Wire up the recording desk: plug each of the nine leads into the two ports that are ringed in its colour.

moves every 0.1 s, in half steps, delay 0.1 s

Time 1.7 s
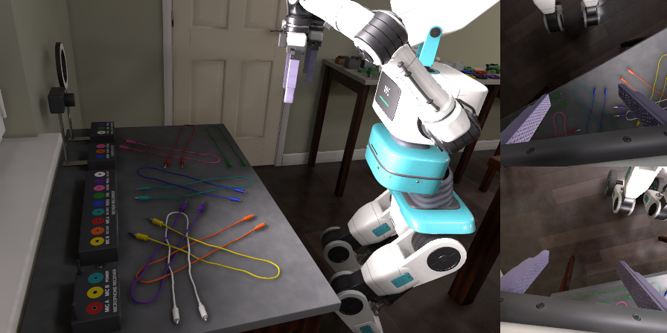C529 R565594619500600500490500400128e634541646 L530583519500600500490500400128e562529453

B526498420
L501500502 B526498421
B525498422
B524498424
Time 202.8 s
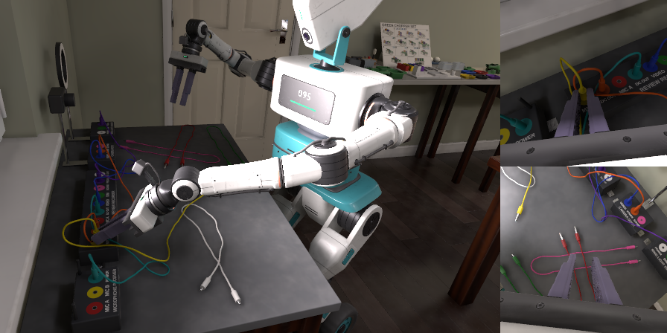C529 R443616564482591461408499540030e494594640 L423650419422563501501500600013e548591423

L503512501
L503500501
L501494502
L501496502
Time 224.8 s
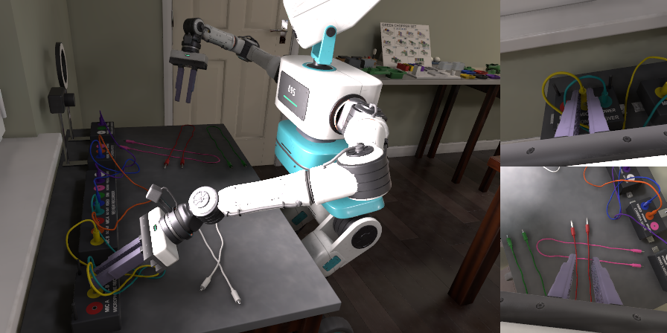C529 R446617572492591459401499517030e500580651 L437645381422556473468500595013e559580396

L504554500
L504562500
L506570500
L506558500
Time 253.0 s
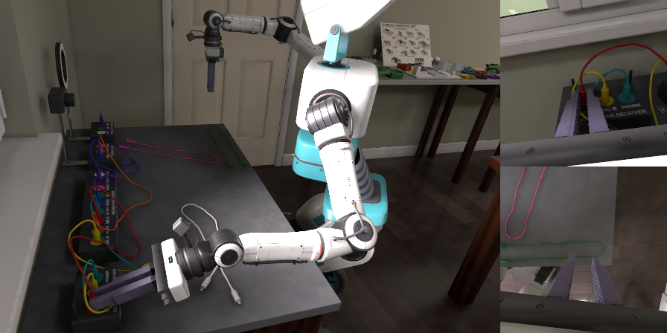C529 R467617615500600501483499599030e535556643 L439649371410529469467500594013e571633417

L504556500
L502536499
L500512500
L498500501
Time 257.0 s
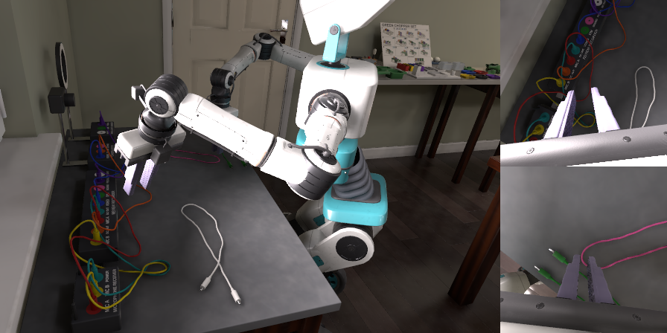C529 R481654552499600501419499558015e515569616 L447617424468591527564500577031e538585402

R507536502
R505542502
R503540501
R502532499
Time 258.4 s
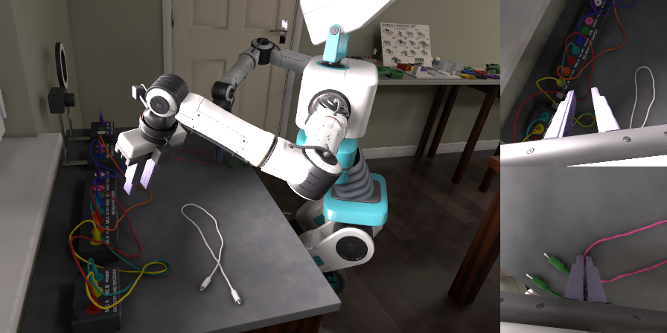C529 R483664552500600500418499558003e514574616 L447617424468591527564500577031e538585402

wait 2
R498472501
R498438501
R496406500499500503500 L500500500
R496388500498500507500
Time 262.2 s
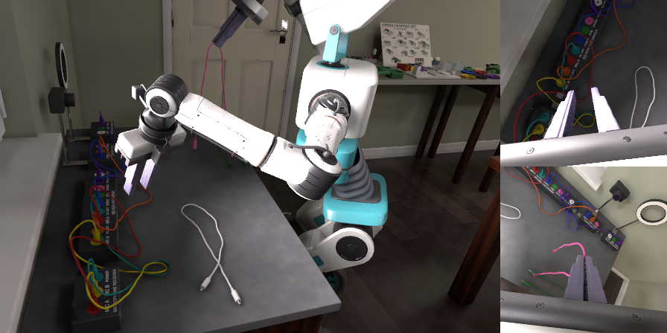C529 R476559550442581492437462568003e543528621 L447617424468591527564500577031e538585402

hold
hold
hold
hold
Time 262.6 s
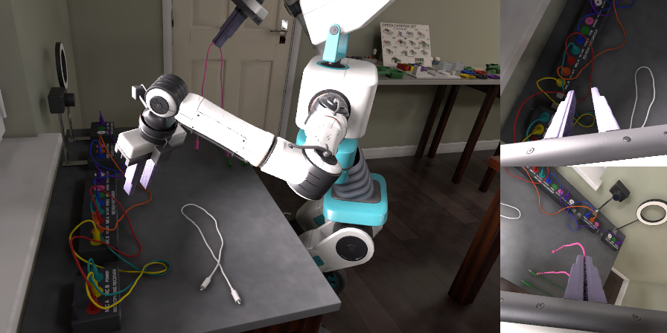C529 R476559550442581492437462568003e543528621 L447617424468591527564500577031e538585402

hold
hold
hold
hold
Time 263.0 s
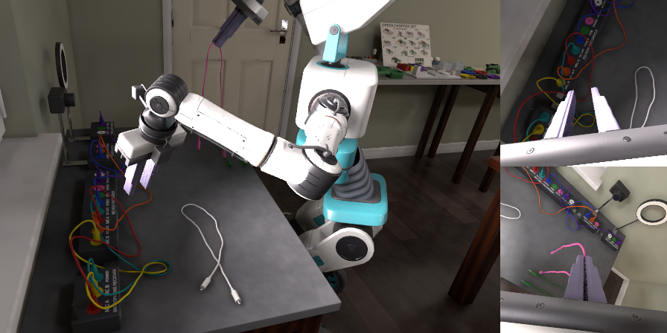C529 R476559550442581492437462568003e543528621 L447617424468591527564500577031e538585402

hold
hold
hold
hold
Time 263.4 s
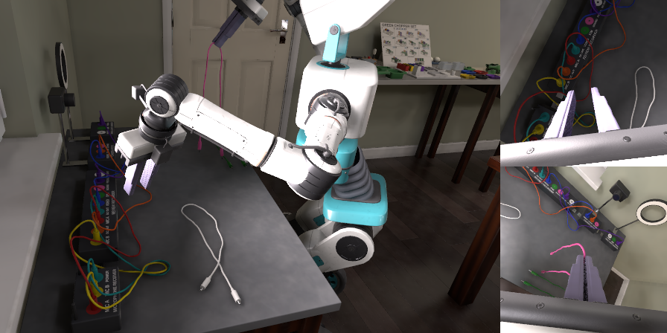C529 R476559550442581492437462568003e543528621 L447617424468591527564500577031e538585402

hold
hold
hold
hold
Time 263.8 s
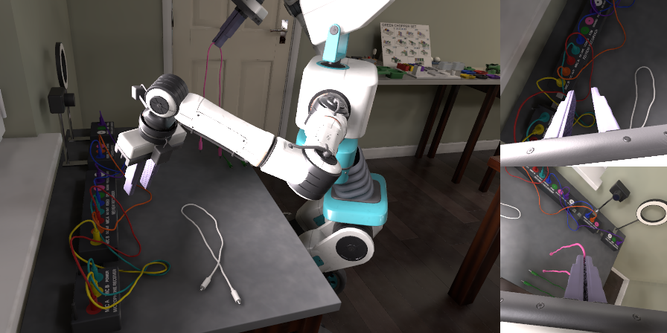C529 R476559550442581492437462568003e543528621 L447617424468591527564500577031e538585402

hold
hold
hold
hold
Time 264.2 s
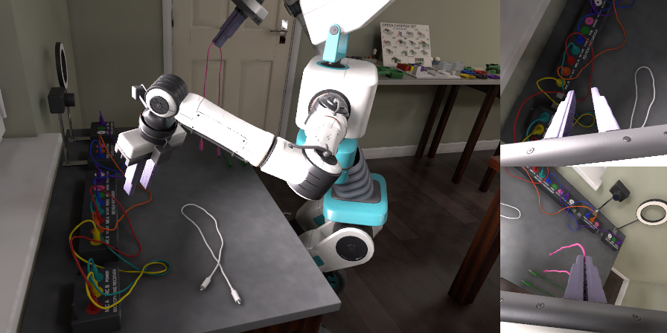C529 R476559550442581492437462568003e543528621 L447617424468591527564500577031e538585402

hold
hold
hold
hold
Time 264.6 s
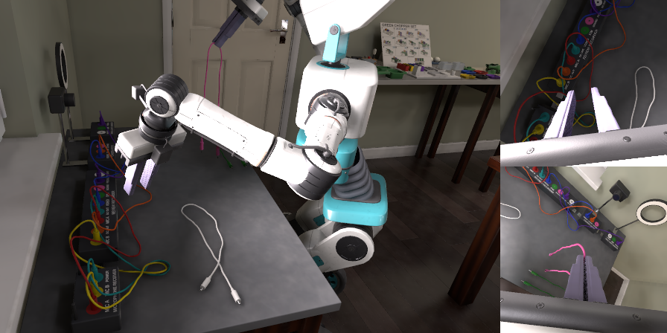C529 R476559550442581492437462568003e543528621 L447617424468591527564500577031e538585402

hold
hold
hold
hold
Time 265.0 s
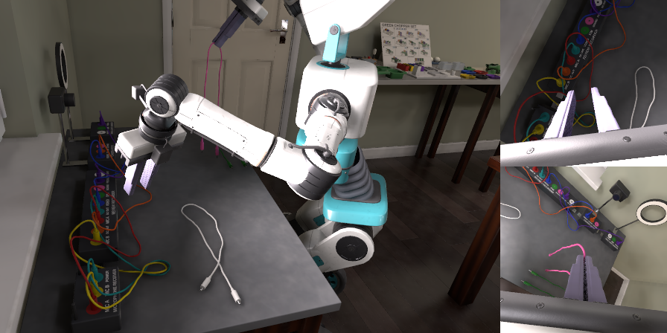C529 R476559550442581492437462568003e543528621 L447617424468591527564500577031e538585402

hold
hold
hold
hold
hold
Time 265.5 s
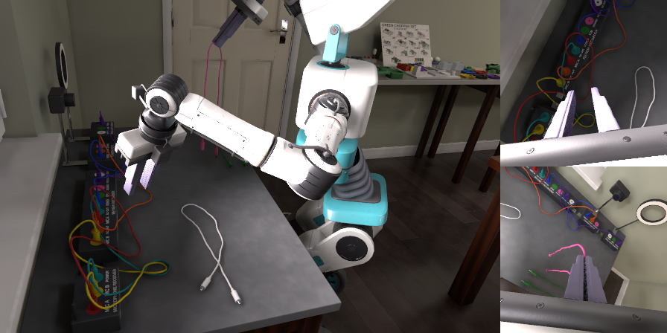C529 R476559550442581492437462568003e543528621 L447617424468591527564500577031e538585402

hold
R499500492500502500500
R496500482500506500500
R495500474499508498500
R495500468497510497500
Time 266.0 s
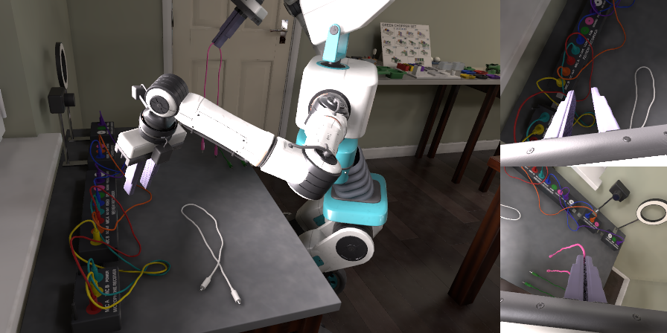C529 R475559548442581494439462570003e542527617 L447617424468591527564500577031e538585402

R494500462492512496500
R493500453488514496500
R491500446482512492500
R491500440477510489500
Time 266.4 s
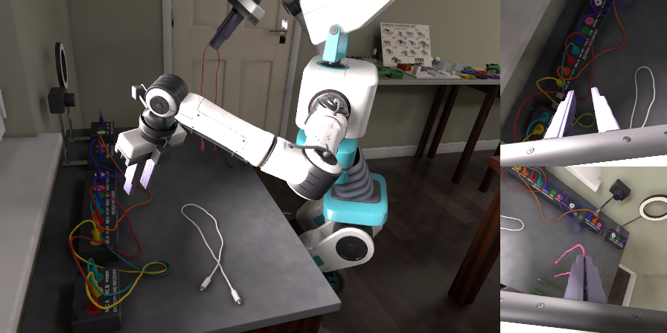C529 R474559538445583493445469578003e539526607 L447617424468591527564500577031e538585402

R489500436472510487500
R488500434469508486500
R488500438469508486500
R486500445469510486500
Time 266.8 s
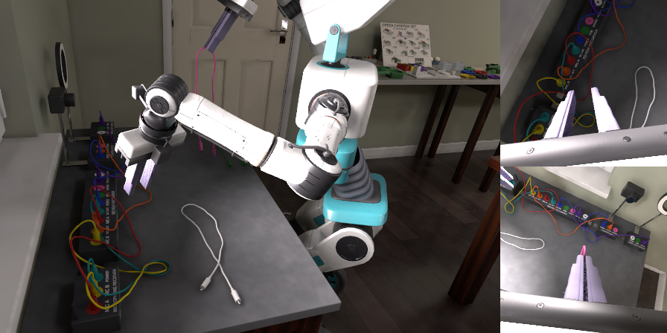C529 R471559524453586479449493585003e534530600 L447617424468591527564500577031e538585402

R487504458472512487500
R488514473479514489500
R489532487484516491500
R489548504486518492500
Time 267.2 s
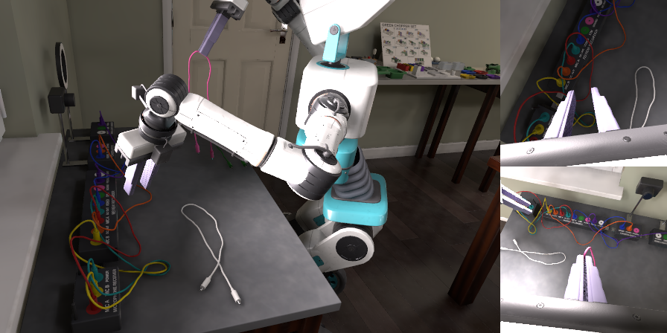C529 R469562516459585467458514590003e530533599 L447617424468591527564500577031e538585402

R489560523487518494500
R489566540492518495500
R491562557495516493500
R490550572500516496500e510510556
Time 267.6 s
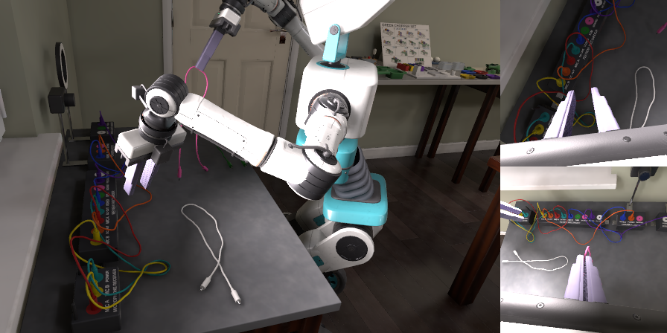C529 R466575522458584466471523593003e528538611 L447617424468591527564500577031e538585402

R493538590505516496500e519502557
R493530603510514498500
R492524612513512500500
R492520616515510501500
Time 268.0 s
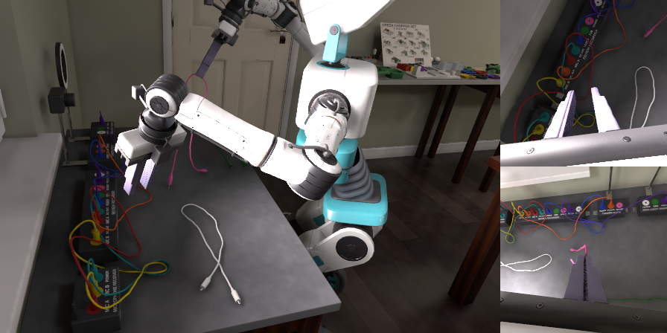C529 R464584543456586475483520596003e533539624 L447617424468591527564500577031e538585402

R494520615517510500500
R494526615518510498500
R492538612519508493500
R491552608517508489500
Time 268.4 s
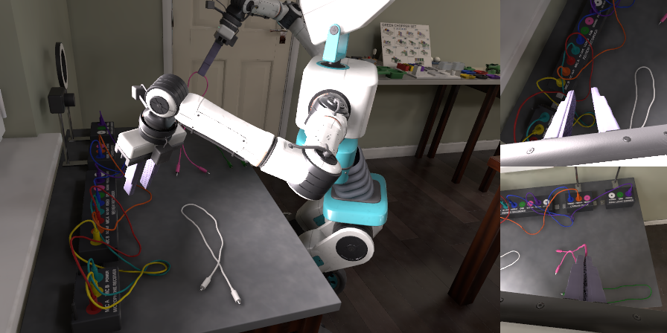C529 R463589568456589488490508599003e538542635 L447617424468591527564500577031e538585402

R493568603516506486500
R494580598515504482500e501528525
R493586592511504479500
R493590586508504476500
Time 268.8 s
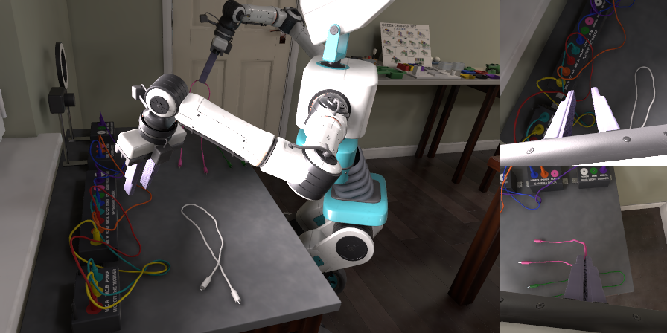C529 R461605591467594500494497600003e538549641 L447617424468591527564500577031e538585402

R494596583506502475500
R493598579501500474500
R493600575499500475500
R495602572498500477500
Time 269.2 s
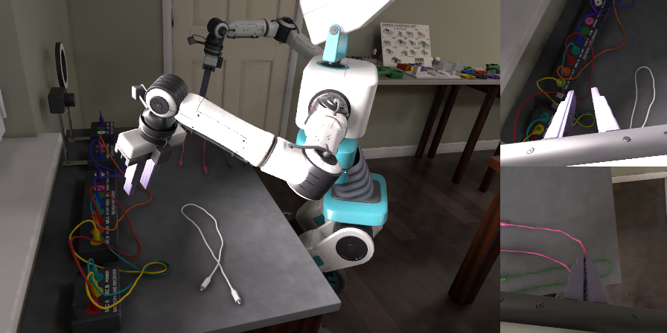C529 R459627609487599503494496600003e533561644 L447617424468591527564500577031e538585402

R495602568498500484500
R496602563498500488500
R496590553499500492500
R496574542499500496523
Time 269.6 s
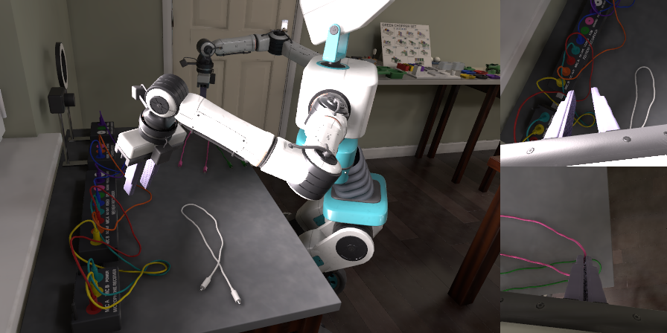C529 R459649624500600501494499600003e530574644 L447617424468591527564500577031e538585402

R498550529
R498532518e501510502
R496514508
hold
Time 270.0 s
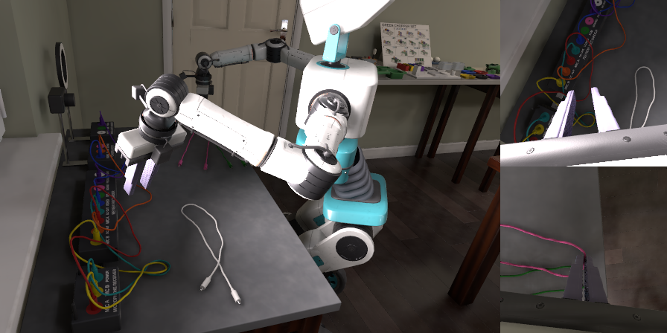C529 R458660630501600500494500600025e529577644 L447617424468591527564500577031e538585402

hold
hold
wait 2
R500480500500500500504
R501460502
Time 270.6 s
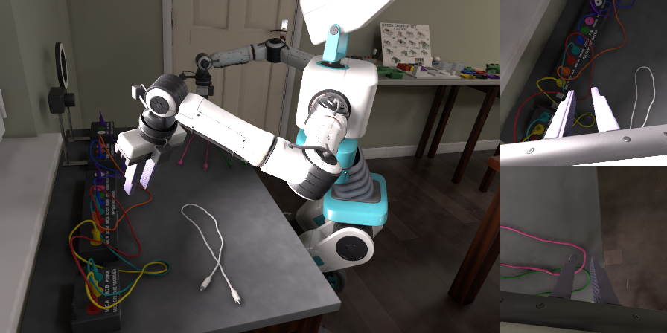C529 R458659630501600501494499600026e530576645 L447617424468591527564500577031e538585402

R503436503
R508420505
R518400515
R529390526
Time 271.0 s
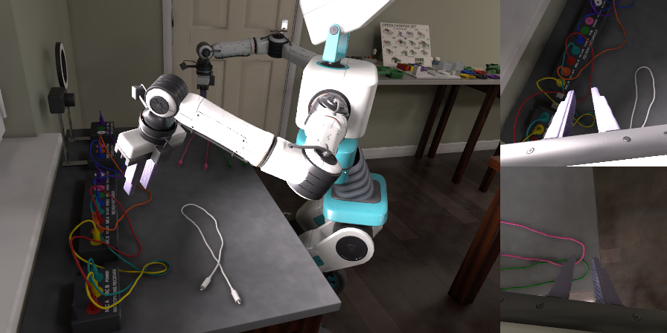C529 R459644631500600500494500600030e533569646 L447617424468591527564500577031e538585402

R540390534
R547398540
R548416542e546462521
R546440538
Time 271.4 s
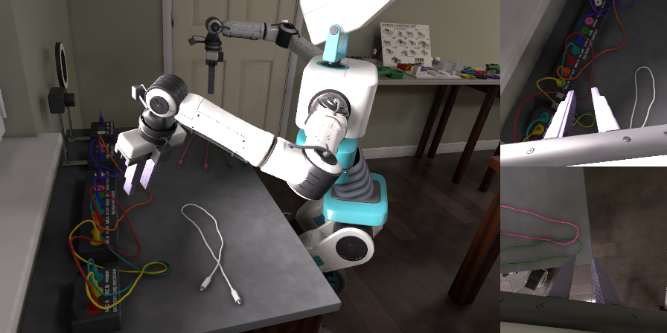C529 R468620639500600500494500600030e543559652 L447617424468591527564500577031e538585402

R534478528
R517512517
R507518506
R503508501502500499500
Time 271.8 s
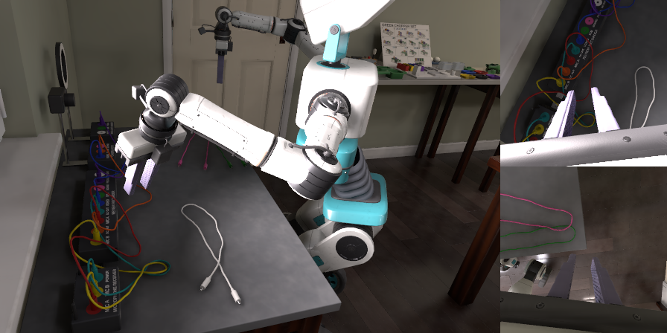C529 R474617644500600500494500600030e548559655 L447617424468591527564500577031e538585402

hold
hold
hold
hold
hold
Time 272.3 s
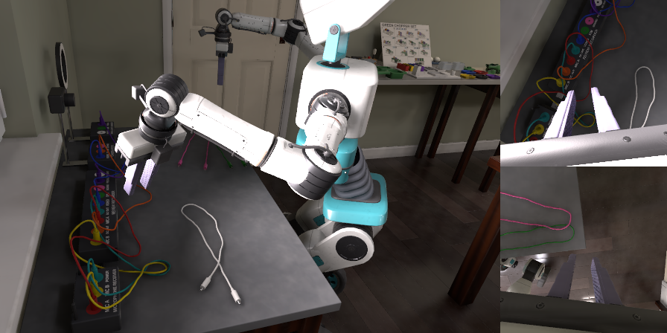C529 R474617644500600501494499600030e548559655 L447617424468591527564500577031e538585402

L498500505
L492500514499504498500
L486502524499508496500
L482504537498508494500
L478504544496510495500
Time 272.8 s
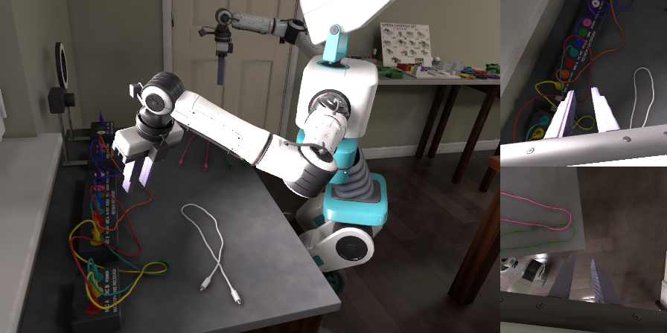C529 R474617644500600501494499600030e548559655 L445617428470591528567499574031e533583403

L475504554493514494500
L472506564493516492500
L471508572492516490500e440474533
L472508581492518490500
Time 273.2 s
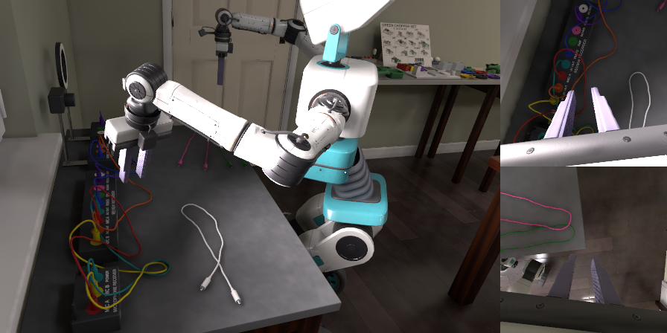C529 R474617644500600501494499600030e548559655 L439618441479594526574498567031e521579409

L473506589490520491500
L478514596488520490500
L482516601486520490500
L487516603486522490500e430472571
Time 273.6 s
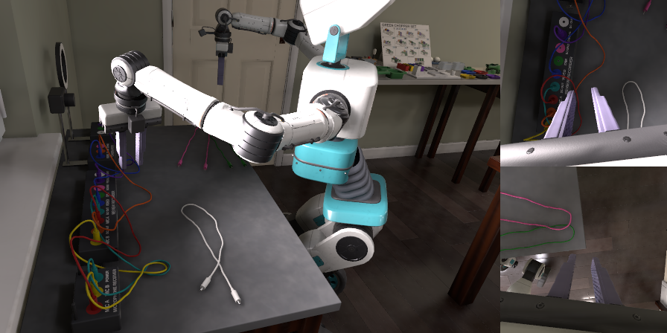C529 R474617644500600501494499600030e548559655 L433621461490598520583497555031e505574421

L492516605483524489500e435470579
L497516608482524492500e438474587
L502520608482522492500e446480590
L508522608482522492500e452482596
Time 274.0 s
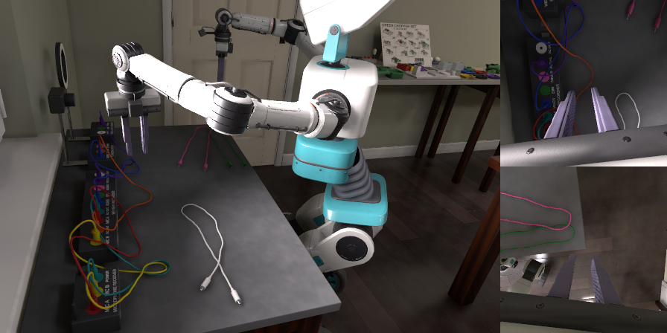C529 R474617644500600501494499600030e548559655 L432624484501600507592496539031e491568440

L515522605481522494500e461484597
L520520601482520496500e470488597
L523520596482520498500e476490596
L525520591482520498500e484492595
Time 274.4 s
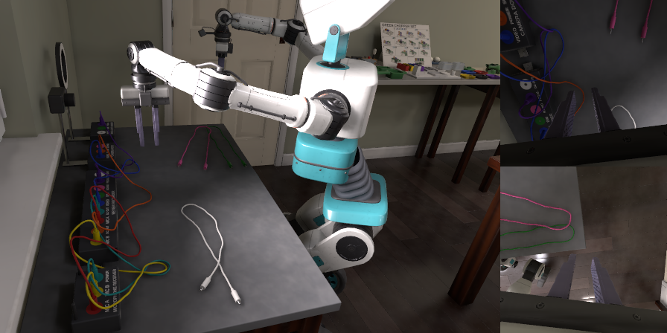C529 R474617644500600501494499600030e548559655 L435629508506599492597496525031e483565462

L529520583482518498500e492494593
L530518576483518500500e498496586
L530516570485516501500e501498578
L530516564488514502500e505500571
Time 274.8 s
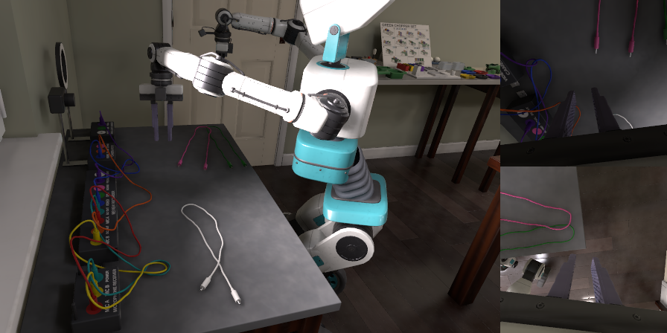C529 R474617644500600501494499600030e548559655 L442634526505597477599498511031e482564482

L528514554490512502500e506500564
L525512546490512502500
L520508537492510501500
L517508530494508500500
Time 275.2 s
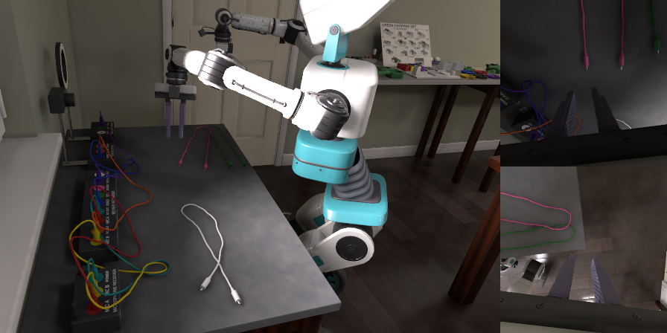C529 R474617644500600501494499600030e548559655 L448636537501595469600499502031e484565495

L514506520496504501500
L509504512498502501500
L502502506
hold
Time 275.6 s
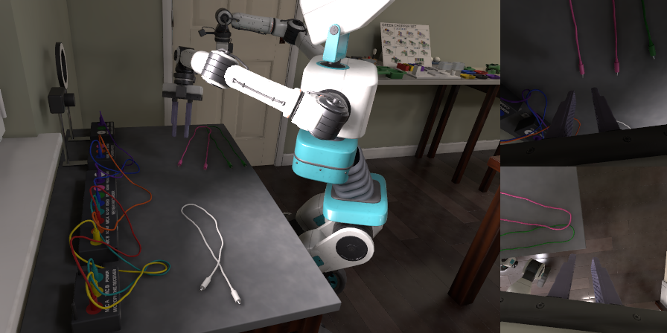C529 R474617644500600501494499600030e548559655 L450638541500594466600500499031e485566498

hold
L502520499
L503542501501502502500
L501554502
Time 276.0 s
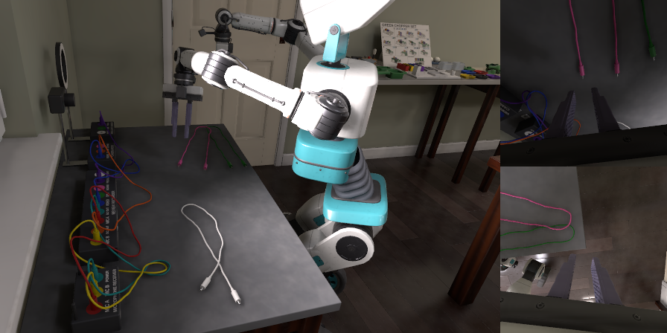C529 R474617644500600501494499600030e548559655 L450641541500594466600500499031e484568498

L501558502
L501560502
L501560502
L500554500e499520509
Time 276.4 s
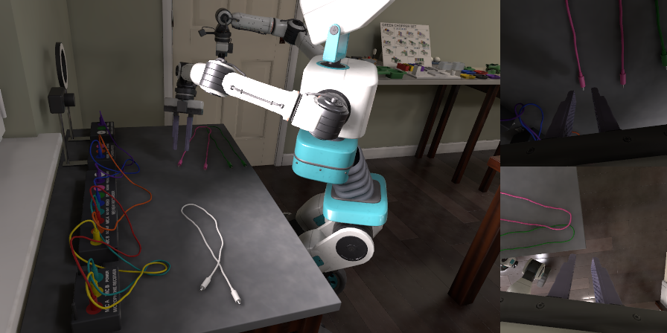C529 R474617644500600501494499600030e548559655 L450654542499594466600500498031e483574499

L500548500e500518506
L498534501500500500500
L498522501
L500510500
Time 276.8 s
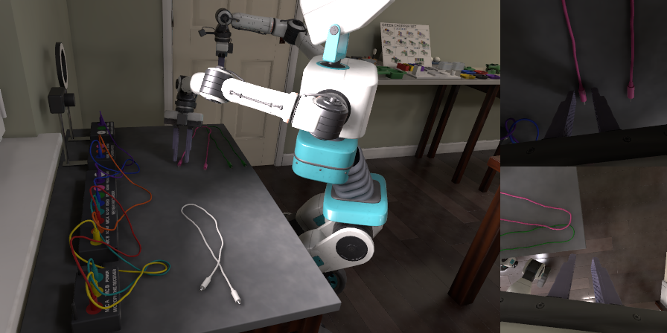C529 R474617644500600501494499600030e548559655 L450663542499594466600500498031e483578501

hold
L500502500500500500470
hold
hold
hold
